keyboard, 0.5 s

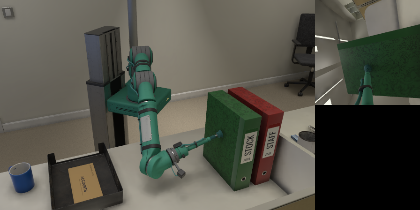R 255 624 977, 90 -25 35, 23 97 10, 40. Camera 824, 0 45 89, 100 1 0

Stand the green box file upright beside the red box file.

> a14 r2 s6 k2 e3 j7
